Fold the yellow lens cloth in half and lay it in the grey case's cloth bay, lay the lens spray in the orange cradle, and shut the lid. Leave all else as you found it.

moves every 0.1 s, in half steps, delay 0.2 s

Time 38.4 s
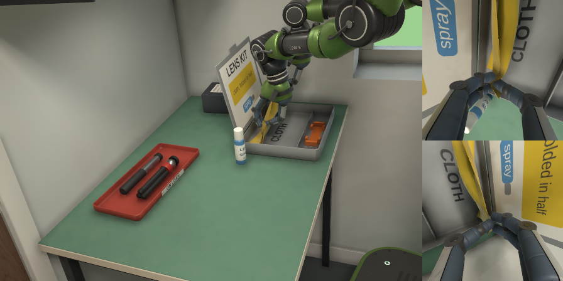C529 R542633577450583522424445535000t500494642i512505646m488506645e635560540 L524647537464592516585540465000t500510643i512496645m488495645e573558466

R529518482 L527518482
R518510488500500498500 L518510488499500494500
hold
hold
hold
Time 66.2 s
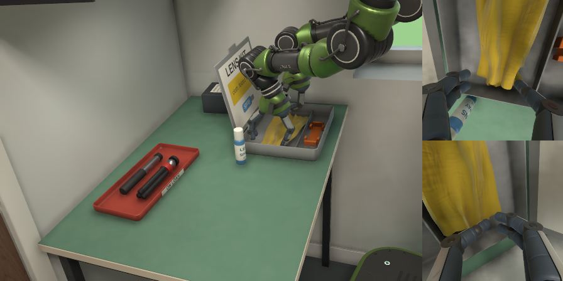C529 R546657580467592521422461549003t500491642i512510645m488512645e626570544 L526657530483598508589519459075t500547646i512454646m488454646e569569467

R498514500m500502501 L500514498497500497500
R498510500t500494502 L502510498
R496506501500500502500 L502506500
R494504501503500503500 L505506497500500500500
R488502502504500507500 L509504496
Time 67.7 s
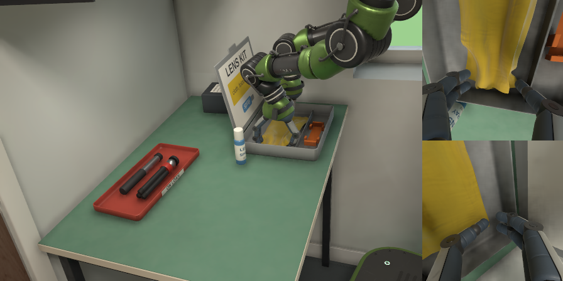C529 R538660583457586527427450546012t500484646i512514646m488514646e622569546 L530660528487599506590514458078t500549645i512454646m488454646e569569468

R534448489497500497500t500501499 L500446500508494519500t500497500
R546446486497500495500 L500444502509490525500
R552448485496500493500 L499446504512488528500
R546456486 L499456504510488527500
R536468488497500495500 L498468502508490521500
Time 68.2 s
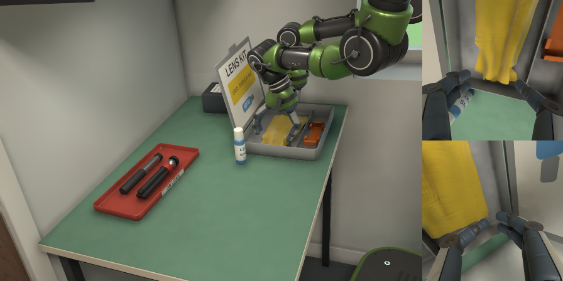C529 R543651581459588526426452546012t500484645i512514646m488514646e629571543 L530651529476597510589526463076t500548645i512454646m488454646e575572461

R521482493 L498480500
hold
hold
hold
R502498498
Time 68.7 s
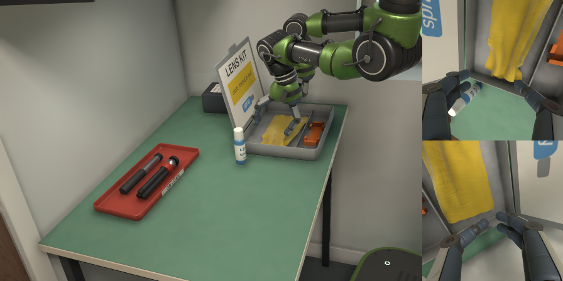C529 R548646580462589524424455547012t500484645i512514646m488514646e635572541 L529645529465593513587537469076t500547645i512454646m488454646e579573456

hold
L502502500
L498506502500502498500
L493516506496506493500
L488526511495510487500
L484536514492512483500
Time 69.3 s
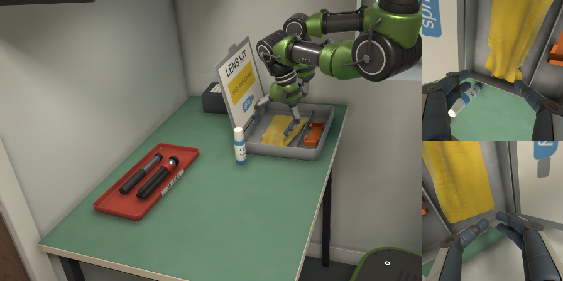C529 R549646580462589524424455547012t500484645i512514646m488514646e635572541 L529646530466593513587537468076t500547645i512454646m488454646e579573456

L483540516492512481500
L482542512492510481500
L486540509494506483500
L491536504495504487500
L495530503496502491500
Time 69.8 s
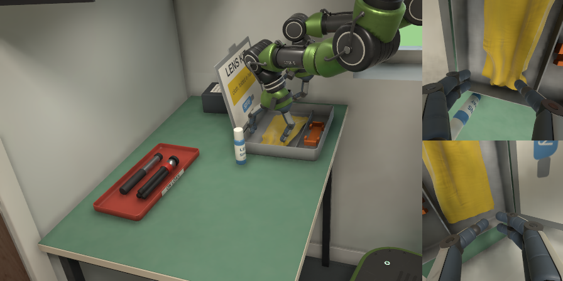C529 R548646580462589524424455547012t500484645i512514646m488514646e635572541 L526654532477597510588525460076t500547645i512454646m488454646e572570465

L498524500496500493500
L500518500
L502514498
hold
L507506496
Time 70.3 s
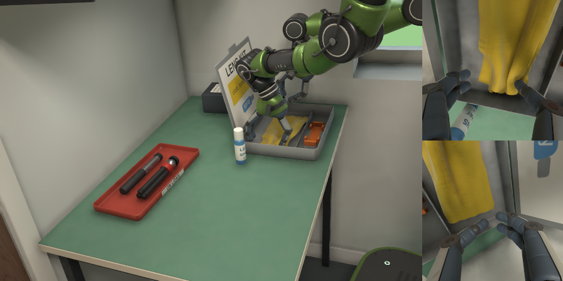C529 R549646580462589524424455547012t500484645i512514646m488514646e635572541 L525659533483598507589518459076t500547645i512454646m488454646e566567472

L511502494500500498500
L516504490
L520502488499500496500
L522502487t500502500
L524502487
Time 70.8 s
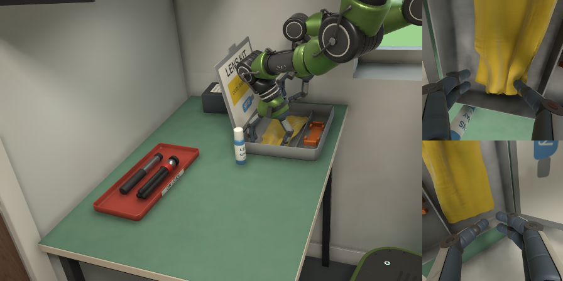C529 R549646580462589524424455547012t500484645i512514646m488514646e635572541 L526660532485599507590517459074t500545645i512454646m488454646e566567472

L524502487500500498500t500503500
L522500489t500504500
L518492490
L511482494500500502500t500505500
L505466497501500506500
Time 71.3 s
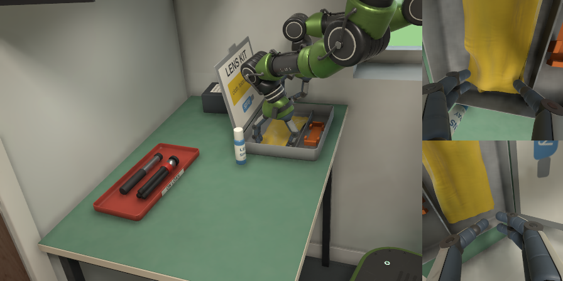C529 R548646580462589524424455547012t500484645i512514646m488514646e635572541 L530660530486599507590515459074t500545645i512454646m488454646e569569469

L502454498504498511500t500500501
L500444498508494519500t500498500
L495438497510488529500
L495442497513486530500
L495452497510488529500
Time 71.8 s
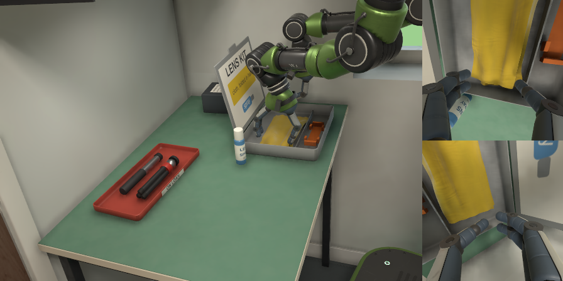C529 R548646580462589524424455547012t500484645i512514646m488514646e635572541 L531653530480598509589522461077t500548646i512454646m488454646e573571464

L497468497508492519500
L500482498504496511500
L500492498
hold
hold
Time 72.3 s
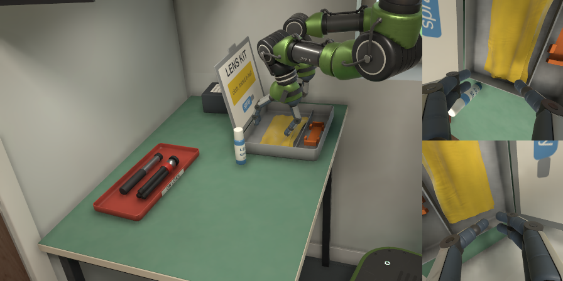C529 R549646580462589524424455547012t500484645i512514646m488514646e635572541 L530645529465593513587537468076t500547645i512454646m488454646e579573456

hold
L500504500500502498500
L498512500499504494500
L493524506495508487500
L488536509492510481500
L486546509491512477500
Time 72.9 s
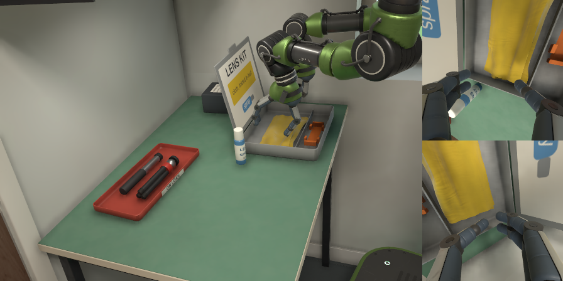C529 R549646580462589524424455547012t500484645i512514646m488514646e635572541 L529646530466593513587536467076t500547645i512454646m488454646e579573456

L485548507491510477500
L489546504494508481500
L492542502494504483500
L496534501495502487500
L498526498496500491500
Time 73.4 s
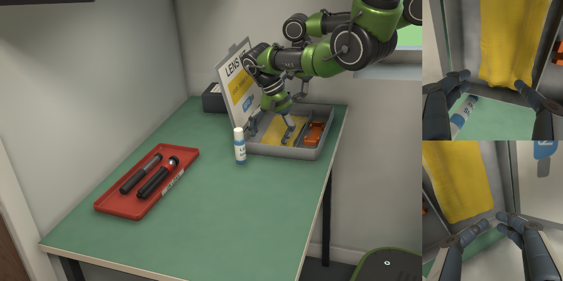C529 R548646580462589524424455547012t500484645i512514646m488514646e635572541 L527655531480598509589522460076t500547645i512454646m488454646e571570466

L500518498
L503512497
L507506496500500498500
L513504493
L516504490497500497500
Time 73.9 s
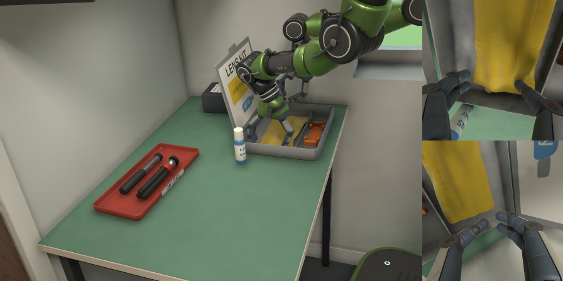C529 R549646580462589524424455547012t500484645i512514646m488514646e635572541 L526660531486599507590516459076t500547645i512454646m488454646e566568471

L520504488
L522502487497500497500t500503500
L520500488
L516492490500500500500t500504500
L513480493503500503500t500505500
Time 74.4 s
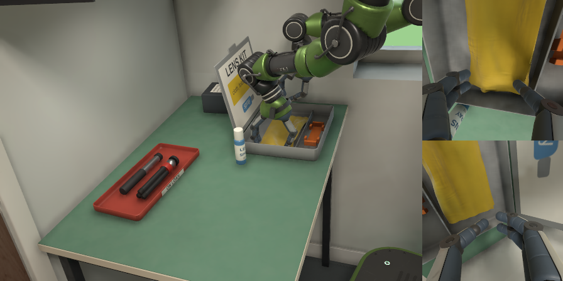C529 R548646580462589524424455547012t500484645i512514646m488514646e635572541 L529660530488599505590513459073t500545645i512454646m488454646e567568471

L507464496504498509500
L502448500508496517500t500501500
L498438500510492527500t500499500
L498434498513488532500t500498500
L498442498513488530500
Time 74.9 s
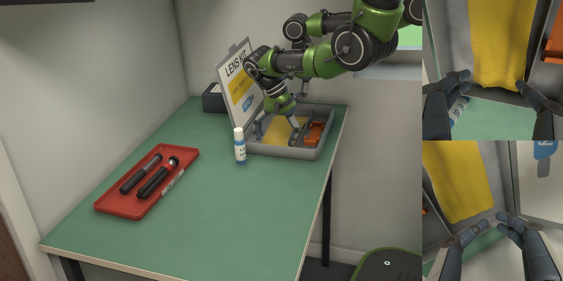C529 R548646580462589524424455547012t500484645i512514646m488514646e635572541 L530655529483598508590519460078t500549645i512454646m488454646e571570466

L498454498509488525500
L498472500508492517500
L498486500504496509500
hold
hold
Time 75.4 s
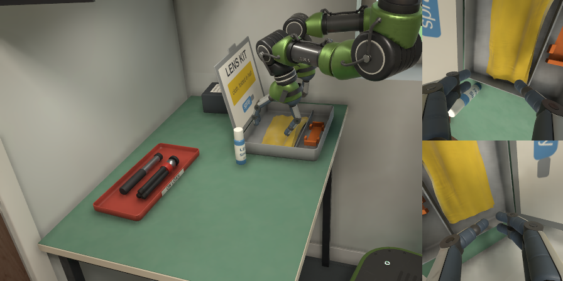C529 R549646580462589524424455547012t500484645i512514646m488514646e635572541 L529645529466593513588537469076t500547645i512454646m488454646e579573456

hold
hold
R512498498500498498500t500491500i500509500m500509500 L505496493505500495500t500495500i500505500m500505500
R525498495499494496500t500483500i500518500m500518500 L505492485514500489500
R547498492496488493500t500478500i500523500m500523500 L506484470530496479500t500495500i500505500m500505500
R569496487496482491500 L505478458547494470500t500499500i500501500m500501500
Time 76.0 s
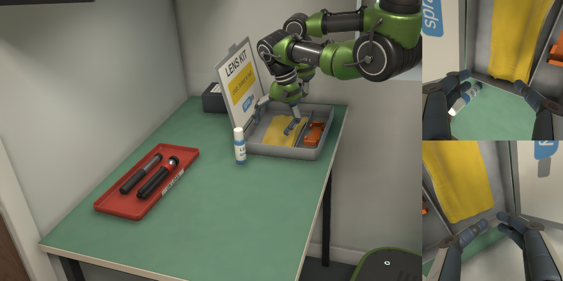C529 R549646580462589524424455547020t500480645i512517646m488518646e635572541 L529645529466593514588537469072t500545645i512456646m488456646e580573455

R593494484495476485500 L504472444566488464500t500493500i500505500m500505500
R608494481494470483500 L501470436580480463500t500497500i500503500m500503500
R616494479492468479500 L496474433587470467500t500491500i500507500m500507500
R620498479492468479500 L491482437591458475500t500501500i500501500m500501500
R619500475493470479500 L484496442587446486500t500501500
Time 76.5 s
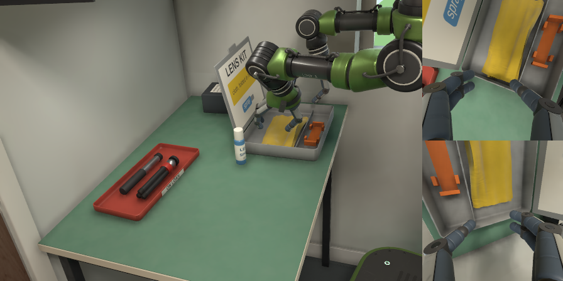C529 R565645577467593515414463536059t500461645i512538646m488538646e644574537 L530641521484587547596524488060t500539645i512461647m488461646e587574444

R619506471494474481500 L479508447583434495500
R617510465496478482500 L474518452572422503500
R614516459497482484500 L472526455563414509500
R607524457498486488500 L471532459550414512500
R599530456498490490500 L472534463539420510500
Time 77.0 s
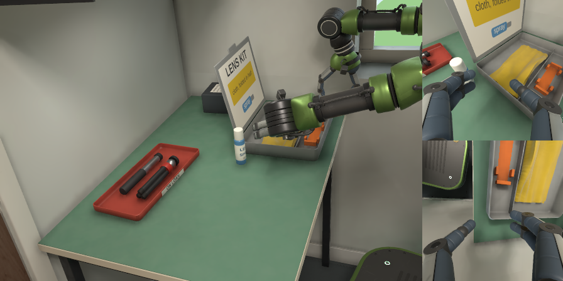C529 R588646570477597505405476521059t500461645i512538646m488538646e657574530 L526640511464551578593509536059t500539645i512463646m488463646e602573439

R583534460 L478530472526436507500
R566536465499496494500 L483524479515452505500
R546530474
R531524481 L497508495502486502500
hold
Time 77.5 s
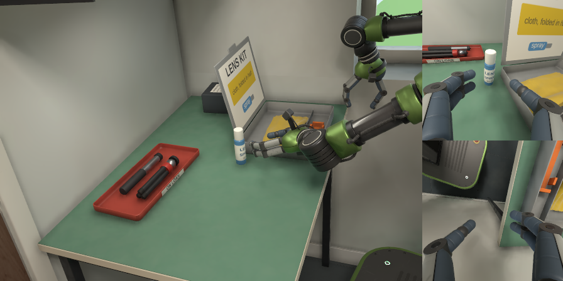C529 R606652562482598503403482515059t500461645i512538646m488538646e670572523 L520645505428532562566501575059t500539645i512462646m488462646e610571436

hold
R503502497
hold
hold
hold
hold
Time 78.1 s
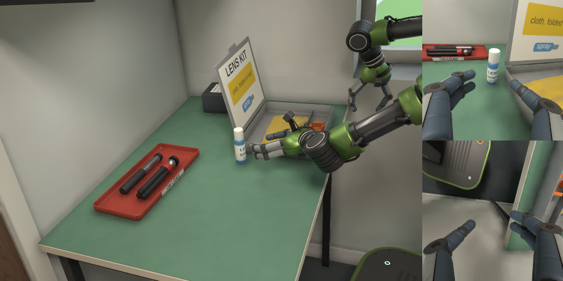C529 R608655560483598502403483515059t500461645i512538646m488538646e673571522 L520646504426531560563500578059t500539645i512462646m488462646e610571435

hold
L498500500
R498500500
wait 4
L493502506t500495500i500505500m500505500
L481508516502500500500
L462516531t500495500i500505500m500505500
